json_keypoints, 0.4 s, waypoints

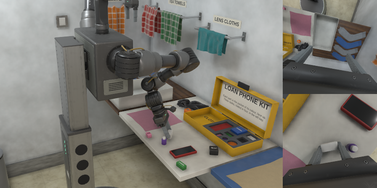R 344 -162 810, 32 -27 -91, -64 -77 0, 49. L 398 455 1318, 0 0 -100, 0 100 0, 110. Base. Camera -403 -1389 1648, 39 83 -39, 90 -43 1
{"right": {"points": [305.6, -130.4, 919.5, 366.2, -135.9, 810.4, 322.0, -188.8, 810.3]}, "left": {"points": [397.9, 454.9, 1437.8, 397.8, 519.9, 1317.8, 397.9, 389.9, 1317.9]}, "base": [0.0, 0.0, 0.000]}

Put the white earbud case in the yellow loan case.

{"right": {"points": [323.8, -141.7, 934.8, 367.3, -137.7, 818.7, 327.2, -185.5, 818.8]}, "left": {"points": [397.6, 455.2, 1437.8, 397.6, 520.2, 1317.8, 397.7, 390.2, 1317.9]}}
